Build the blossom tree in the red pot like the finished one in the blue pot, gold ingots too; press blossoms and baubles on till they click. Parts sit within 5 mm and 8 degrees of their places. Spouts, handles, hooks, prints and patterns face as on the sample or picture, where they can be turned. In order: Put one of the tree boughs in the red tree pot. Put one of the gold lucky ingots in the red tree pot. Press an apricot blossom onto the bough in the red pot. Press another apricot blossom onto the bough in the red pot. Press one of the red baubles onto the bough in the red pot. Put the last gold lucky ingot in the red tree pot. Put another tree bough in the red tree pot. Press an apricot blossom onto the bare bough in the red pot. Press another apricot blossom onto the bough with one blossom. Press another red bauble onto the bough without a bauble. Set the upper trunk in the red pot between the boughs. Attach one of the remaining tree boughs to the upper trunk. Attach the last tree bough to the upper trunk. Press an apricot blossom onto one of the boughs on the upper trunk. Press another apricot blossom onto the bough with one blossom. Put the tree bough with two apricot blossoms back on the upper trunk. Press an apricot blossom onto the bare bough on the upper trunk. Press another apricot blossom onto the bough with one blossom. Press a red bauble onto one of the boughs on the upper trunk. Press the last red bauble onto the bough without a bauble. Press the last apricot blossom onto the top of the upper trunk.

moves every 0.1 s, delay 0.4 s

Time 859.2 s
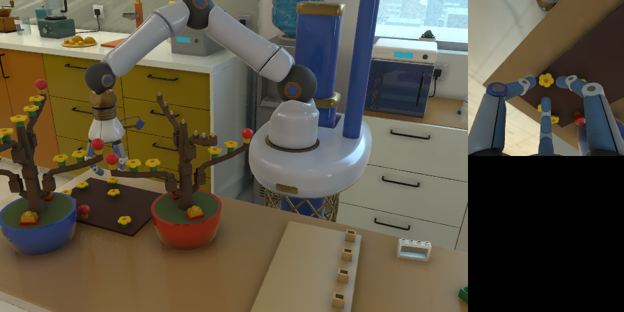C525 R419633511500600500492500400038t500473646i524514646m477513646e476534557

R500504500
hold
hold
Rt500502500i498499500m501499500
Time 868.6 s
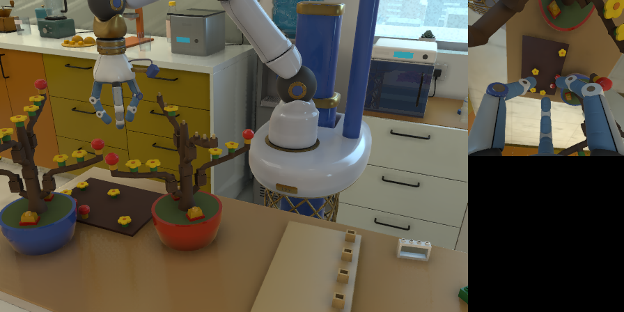C525 R434587481500600499432500427037t500473646i523514646m477513646e492514538

R490546516500504501500
R492540514500504500500e486516506
R494533511e489514505
R497524507500502501500e493510503
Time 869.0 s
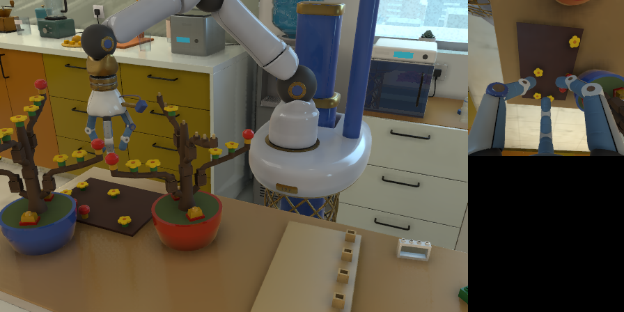C525 R427609487501600500426501433038t500473646i523514646m477513646e484521540

R499515503
R500507501500500500500
R500503501
hold
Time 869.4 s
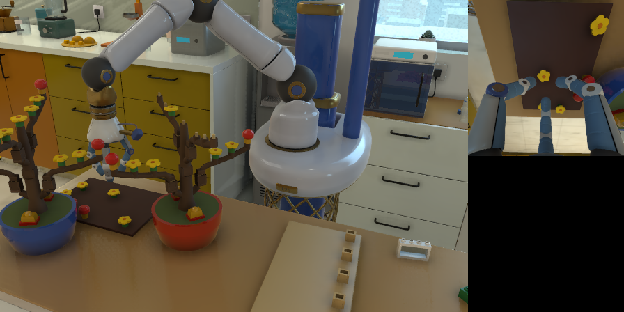C525 R424626494501600500422501437038t500473646i523514646m477513646e478528542

hold
hold
hold
R501506500
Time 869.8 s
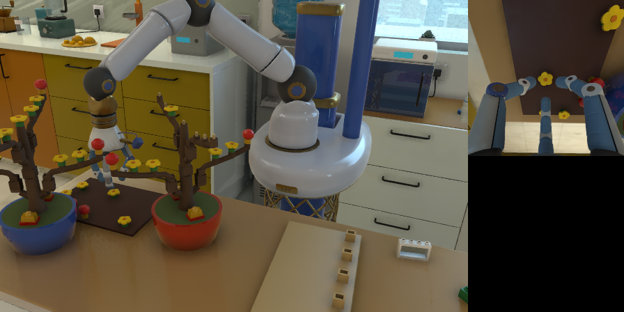C525 R423631494501600500422500438038t500473646i523514646m477513646e477530542

R501512500
R501515500
R501515500
R500512500
R500508499
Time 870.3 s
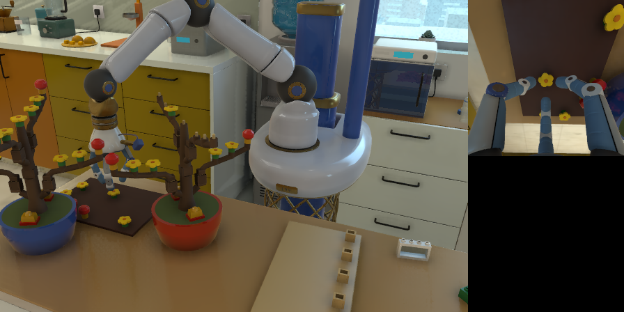C525 R424633495501600500422500438038t500473646i523514646m477513646e477530542

hold
R500501500
hold
hold
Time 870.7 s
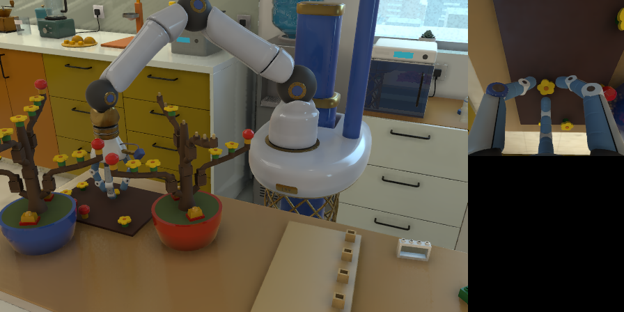C525 R424639495501600500422500438038t500473646i523514646m477513646e475533542

Rt500502500i498499500m502499500
Rt500504500i496498500m504498500
Rt500504500
Rt500504500i496498500m504498500
Rt500504500i496497500m504498500
Rt500504500m504498500
Rt500504498i494496497m506497497
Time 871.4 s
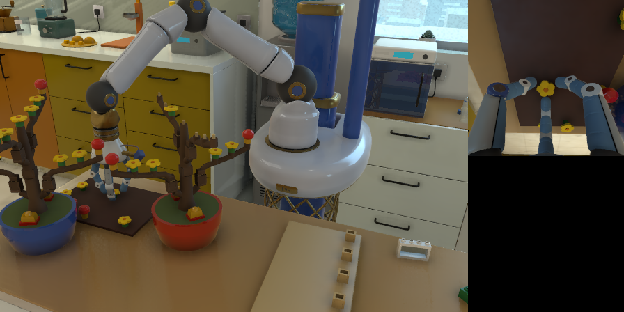C525 R424639494500600500422500438034t500475646i522513646m478512646e475533541

Rt500514493i482490489m518490489
Rt500521488i473484481m527484481
Rt500520490i475486484m524486485
Rt500521489i474485483m524486484
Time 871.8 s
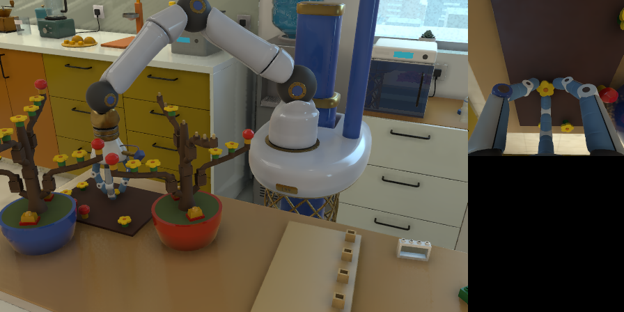C525 R424639494500600500422500438026t500479647i518511647m482511647e475533541

Rt500522488i473484481m525485483
R500499500t500516492i479487487m519489489
R500495500t500515493i481488489m517490490
R500489500m518489490
R501479500500502500500
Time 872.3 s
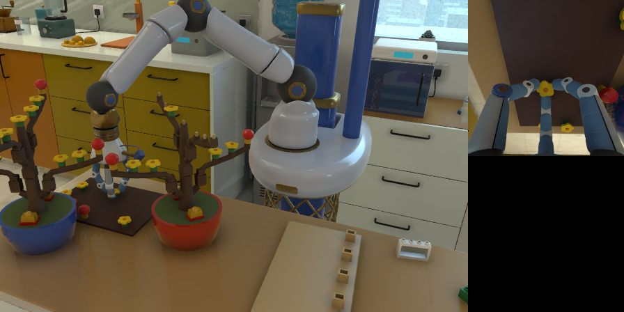C525 R424639494500600500422500438023t500480645i517510645m484509645e475533541

R501469499500504500500
R503460496501505500500
R505453493500506500500e515481499
R508451489500507500500t500518491i478486486m521488487e516481498
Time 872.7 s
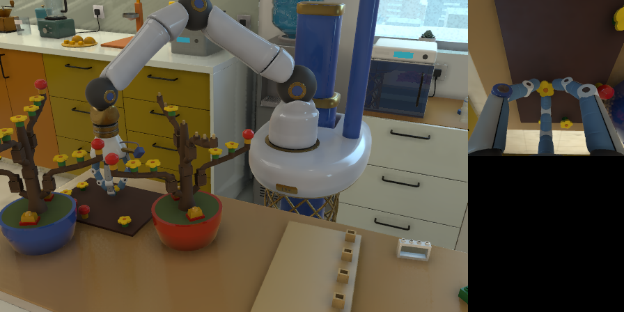C525 R424636495500600500422500438023t500480646i517510646m484509645e475532542

R510451486500508499500t500520490i476485484m523486485e517482494
R513452483500507499500t500522488i473483481m526485483e517483492
R514453484500506500500m525485483
R516453485500506500500
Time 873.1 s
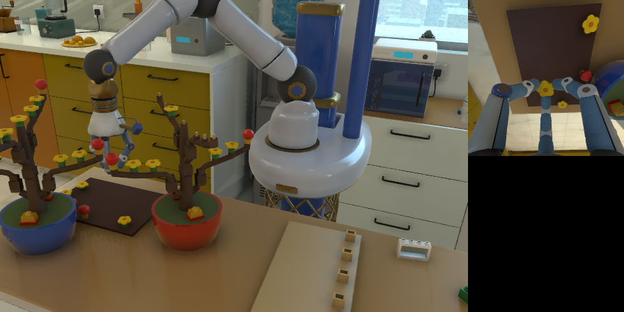C525 R425618492500600500417500445023t500480646i517510646m484509645e481524541

R518453486500506499500
R521453489500505499500
R524456491500504499500
R530458493500504500500e525484501
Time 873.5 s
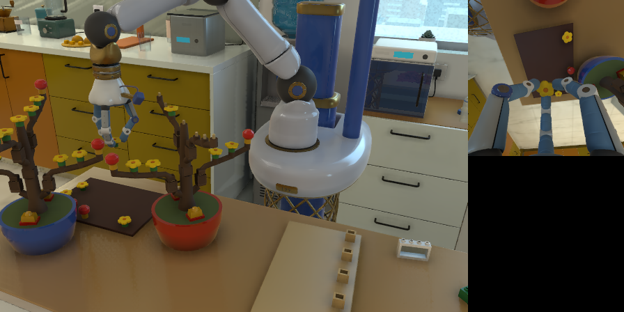C525 R431597486500600500411500454023t500480645i517510645m484509645e489516539

R534463496499503500500e529483503
R538472499499503499500
R540481501
R535490502500502499500
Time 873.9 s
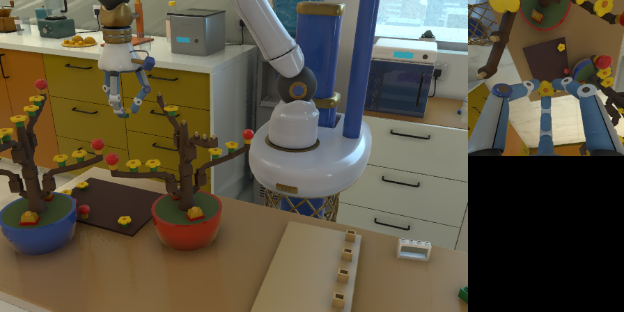C525 R441577481500600500408500460023t500480645i517510645m484509645e499509536

R528496503
R516501502
R506504501
R500504500
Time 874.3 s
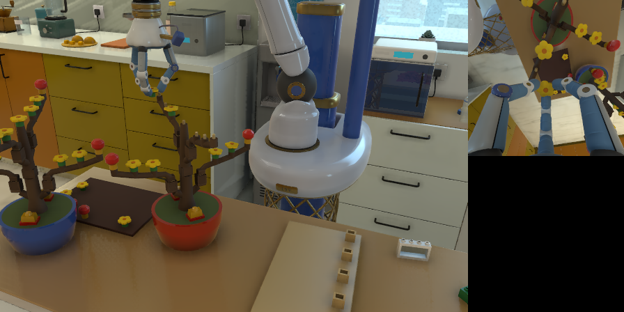C525 R457565481500600499407499464023t500480645i517510645m484509645e515501537

hold
R500500500
hold
hold
